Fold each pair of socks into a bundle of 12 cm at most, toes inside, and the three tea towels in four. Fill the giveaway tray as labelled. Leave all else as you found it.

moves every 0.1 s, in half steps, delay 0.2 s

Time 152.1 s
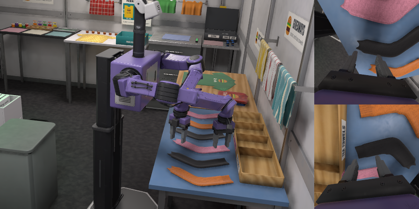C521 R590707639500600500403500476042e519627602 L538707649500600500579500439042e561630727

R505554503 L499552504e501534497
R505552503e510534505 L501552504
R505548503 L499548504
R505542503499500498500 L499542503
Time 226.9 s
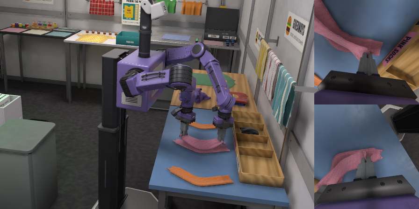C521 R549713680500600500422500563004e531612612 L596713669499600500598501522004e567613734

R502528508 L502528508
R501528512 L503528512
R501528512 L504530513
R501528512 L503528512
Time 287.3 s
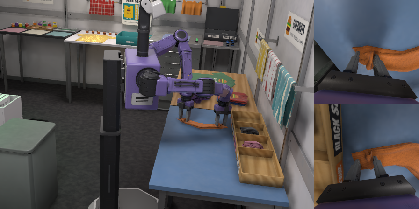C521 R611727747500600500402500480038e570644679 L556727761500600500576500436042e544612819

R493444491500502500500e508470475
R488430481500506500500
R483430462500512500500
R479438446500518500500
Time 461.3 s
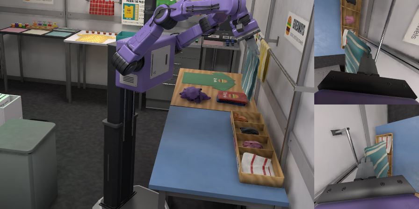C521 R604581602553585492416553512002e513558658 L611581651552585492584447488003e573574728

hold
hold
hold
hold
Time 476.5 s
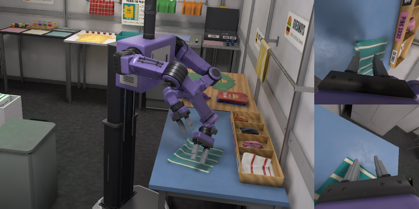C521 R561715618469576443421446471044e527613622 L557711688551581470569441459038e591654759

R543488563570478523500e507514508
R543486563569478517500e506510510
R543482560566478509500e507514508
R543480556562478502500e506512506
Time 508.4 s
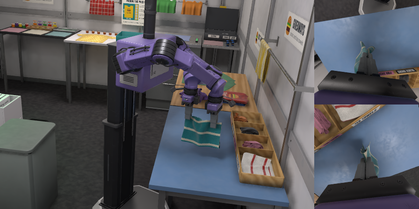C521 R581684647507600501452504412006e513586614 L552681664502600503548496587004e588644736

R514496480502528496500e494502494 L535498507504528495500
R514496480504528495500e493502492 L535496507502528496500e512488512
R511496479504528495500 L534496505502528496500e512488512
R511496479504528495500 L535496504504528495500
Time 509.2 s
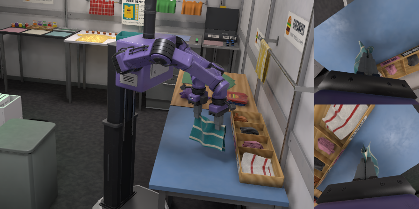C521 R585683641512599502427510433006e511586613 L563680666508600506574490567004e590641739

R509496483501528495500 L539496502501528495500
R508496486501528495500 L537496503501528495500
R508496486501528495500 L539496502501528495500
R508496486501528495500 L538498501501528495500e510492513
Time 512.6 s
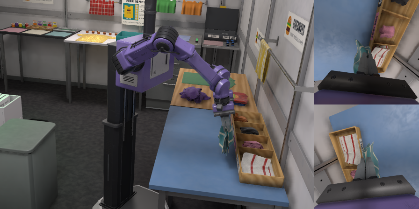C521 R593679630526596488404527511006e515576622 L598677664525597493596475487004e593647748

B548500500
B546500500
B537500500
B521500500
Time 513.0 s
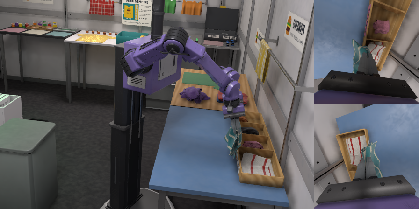C521 R609680621525596488404526511006e531576613 L614678655524597493596475487004e609647739

hold
hold
hold
hold
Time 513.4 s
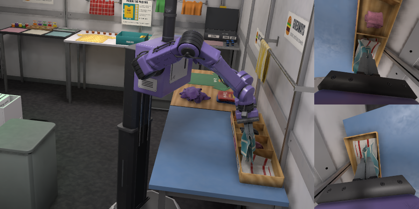C521 R616680617525596488404526511006e536576610 L621678651524597493596475487004e614647736

hold
hold
hold
hold
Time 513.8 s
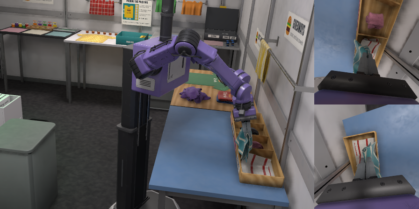C521 R615680617525596488404527511006e535576610 L620677652525597493596475487004e614647736

hold
hold
hold
hold
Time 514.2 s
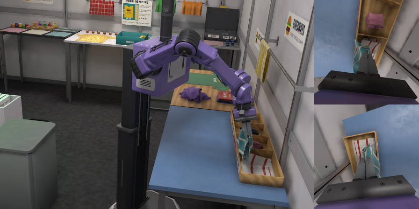C521 R614679618526596488404527511006e536576610 L619677652525597493596474487004e614647736

hold
R506498499500500496500 L507498500501500497500
R519500496498500492500 L518500499499500494500
R534504491497498488500 L535504495499500491500
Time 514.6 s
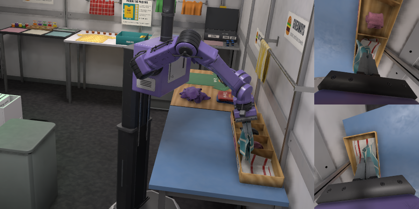C521 R615680617525596488404527511006e536576610 L620677652525597493596475487004e614647736

R547508488497498483500 L545508494497500488500e497508502
R550510486498498480500 L551510495498500485500e497508502
R550512486498498478500 L550512493498500485500e495510503
R548514487498498478500 L548514494498500485500
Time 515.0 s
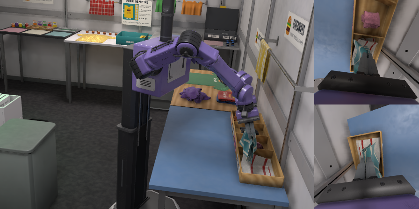C521 R621680616533593487407534510006e538578611 L626678651530595493594469488004e614647736

R548516490496498479500 L548516494498500485500
R546520491496498479500 L546520495498500485500
R546522491496500479500 L546522495497500488500
R541524494498500480500e534514540 L539524495498500489500e498506504
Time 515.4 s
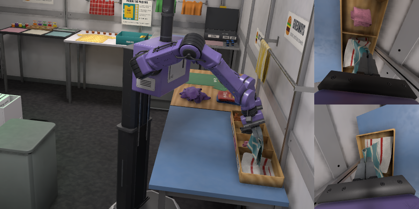C521 R630683614545588486412546508006e543580614 L635681650538592492591461488004e614648736

R535522495497498483500e533512543 L535522495498500489500e497508502
R524518497497498488500e525510534 L524520497
R517512497498500489500e518510522 L517512497499500494500
R509508499499500494500 L509508499
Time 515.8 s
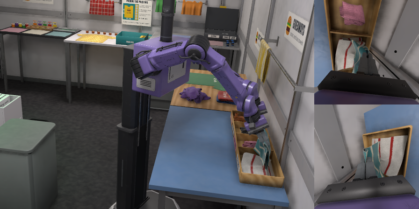C521 R637687613554583485417556507006e548583621 L642685649544589491589455489004e613649737

hold
hold
hold
hold
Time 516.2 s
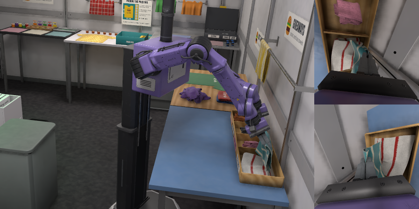C521 R638689613557581485419558506006e549584622 L644686649546588491588453489004e613649737

hold
R502498499
hold
hold
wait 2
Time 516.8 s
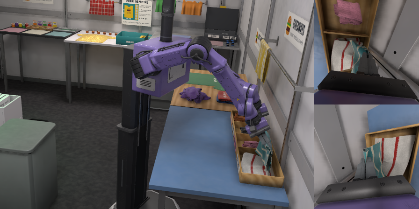C521 R639689613557581485419559506006e549584622 L644686649546588491588453489004e613649737

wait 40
R507502500 L506502499
R513506499499500498500 L513506499499500498500
R522510498498500497500 L524510497498500497500
R530514496497500495500 L533512496499500494500
R536514497498500492500 L539512495499500494500
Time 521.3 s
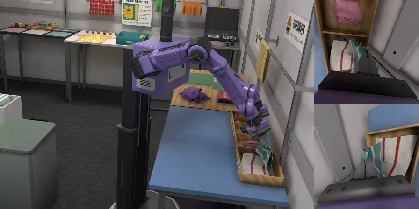C521 R640689613558580485420559506006e550585622 L645687648546588490588453489004e613649737

R536512494498498492500 L538512493499500494500
R536508494498498492500 L538508493e499498494
R538506493 L538506493499500494500
R536508494499500494500e511532503 L535510495
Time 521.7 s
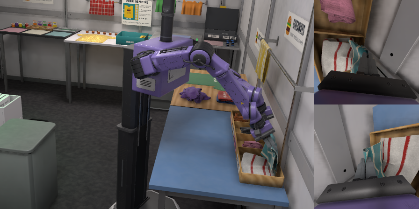C521 R647692612561577484422563504006e553591624 L652690647549586490586450490004e614647736

R530512496 L528516497500500496500
R516520500500500496500 L515526498
R502526499 L500530500501500502500
R485530502 L483530503500500504500
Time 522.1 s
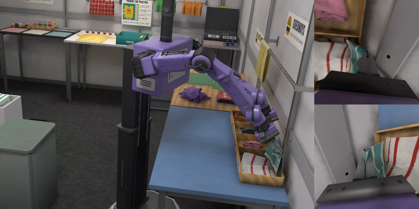C521 R652694611564575483424565504006e555596624 L658692647551585490585448490004e613647735

R478526502 L470526504500500507500
R470522504 L463520504500500507500e491518505
R467518504 L463518504502500508500
R467516504500500500500 L463518504502500508500
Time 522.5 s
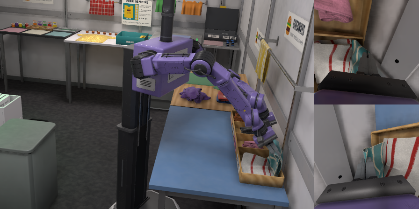C521 R649699611564575483424565504006e554599620 L654697647548587490587451490004e613649735

R467518504499500503500 L464520506501500506500
R468520505 L464522506501500506500
R468522505498500504500 L465522505501500506500
R468524505499500505500 L465524505501502506500e490518503
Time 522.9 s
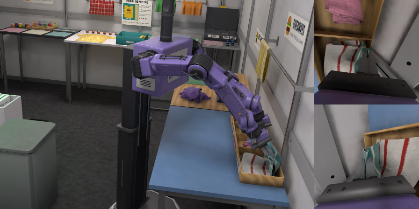C521 R643703612563576483424565504006e551600614 L647701648545589491589455490004e611651736

R469524503499500505500 L464524503501502506500
R469524503 L464524503501500509500
R470524504500502504500 L465524505501500509500
R470526504 L467526504501500509500
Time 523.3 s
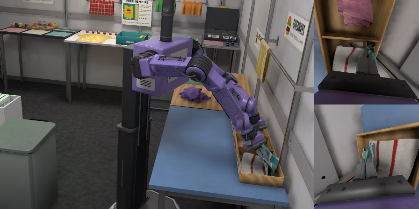C521 R638707612561577482422563503006e549602611 L641705649541591491590458489004e610654737

R472528503500500504500 L468528505501500509500
R472528503500500504500 L467528504502500511500
R472526503500500504500 L467528504502500511500e489516502
R470526504500500504500 L467528504502502508500e487516501
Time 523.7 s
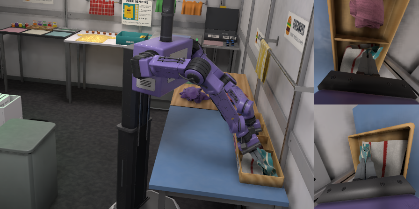C521 R632712613559579482421561504006e548604609 L635710649535593492593464489004e609656737

R470526504499500505500 L470526504501502506500e488516503
R472522503 L472524503501500506500
R474520504499502505500 L474522504501500506500
R480514502 L480518502500500504500
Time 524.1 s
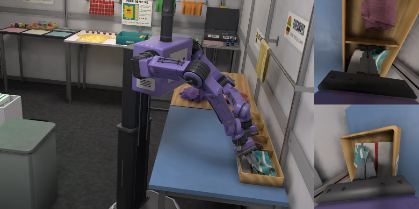C521 R627716614557580482419558503006e547606607 L629715650531595492594468488004e607659738

R487510501 L484512500
R491506501 L491508501499500503500
hold
hold
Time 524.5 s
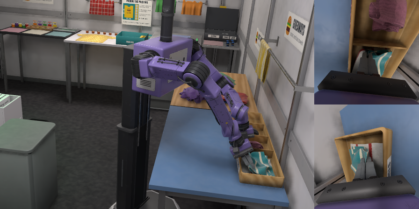C521 R624718614556581481418557504006e547607607 L627717650529595492595470488004e606659738

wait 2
R500500500
hold
R499500498
R500500496
R498500492
R498500489
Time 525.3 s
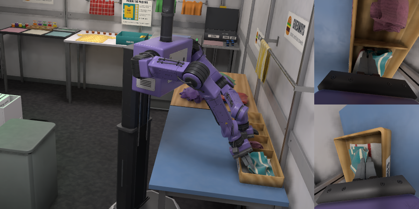C521 R624718614556581481418557504006e546607606 L626718650528596492595471488004e606659738

R499500491498500501516 L500500500500500500512
hold
hold
hold
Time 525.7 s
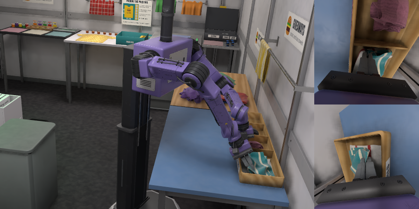C521 R624719612555581481418557504006e546607606 L626717650528596492595471488016e606659738

hold
hold
hold
hold
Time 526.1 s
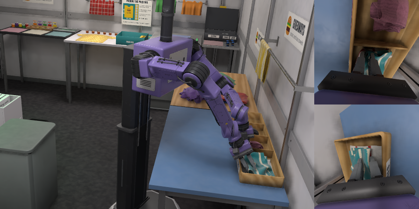C521 R624719612555581481418557504022e546606606 L627718650528596492595471488016e606659738

R498496501 L498496501
R494492501 L498492501
R490486503 L497486502
R485480507 L494482501
R481472507 L492476502
R477468509 L492470502e501500502
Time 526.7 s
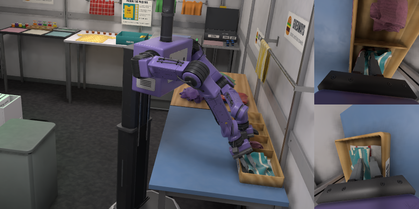C521 R623717612555581481418557503022e546605606 L626716650528596492595471488016e606659738

R476464507 L490466503
R475466508 L488462503
R478468506500500500508 L489464505502500499514
R480472502 L490468503501500497500
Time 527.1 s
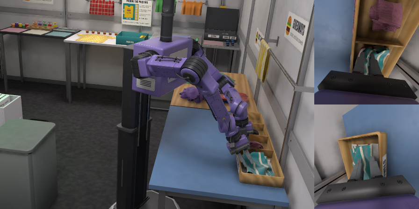C521 R620712614555581481418557504022e543600604 L625711650528596492595471488016e607659739

R481472495499500498500 L490468503
R478466490497498495500 L489462505501500495500e503496498
R475462489497498495500 L487454506501500495500e502496496
R472458489497498495500 L484450505503500493500e502494496
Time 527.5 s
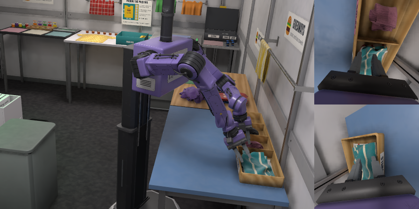C521 R615706614556581480418557503030e538594601 L623705651530595492595470488030e608657739

R471456487497500495500 L485450507503500493500e506490494
R471458487497500495500 L485450507503500493500e508488493
R472460489497500495500 L487454506501500495500e508488493
R476464491497500495500 L489456505501500495500e505488492
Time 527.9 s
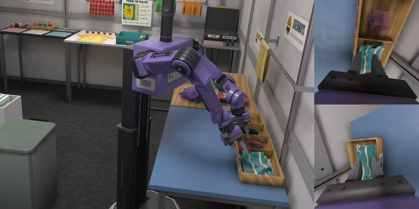C521 R610698612559578479420560501030e531589597 L620696652534594494593466488030e609656738

R479470492 L489464505502500496500
R484476493496500498500 L492472502502500496500
R491486496 L494482501
hold
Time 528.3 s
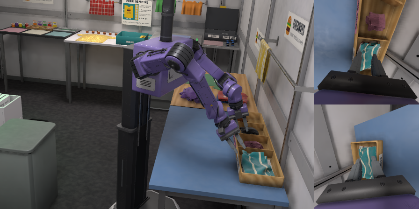C521 R606692610561576478422563500030e526585595 L618688653536593494592463487030e610654737

R500498500
hold
hold
hold
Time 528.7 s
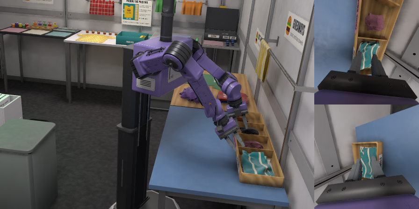C521 R605691610561576477422563500030e525584595 L617687653537593495592463487030e611653737

B500500503
B500500511
R500500500 B500500524
R501500502 L502500503 B500500537
R502500503500498500500 B500500548
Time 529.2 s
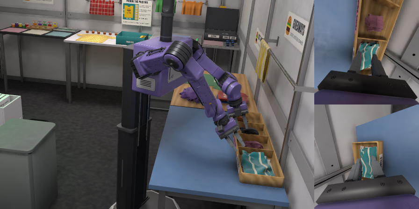C521 R607691611562576479422563498030e529584596 L618687655537593496592462489030e610653740

L503500505 B500500558
B500500566
R501498502 B500500572
B500500576
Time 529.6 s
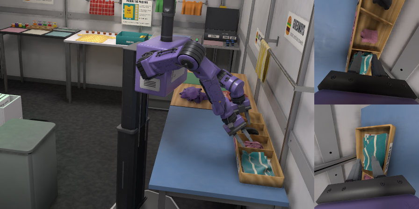C521 R621691628564576489424563486030e547585601 L626687673537593501593463503030e604653757

B500500579
R500500502 B500500579
B500500576
B500500572
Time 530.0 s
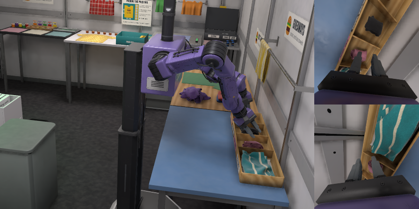C521 R638691656565576503429563469030e572584613 L632687701536593510590463524030e592653778

B500500566
B500500558
B500500548
R498500498 B500500537
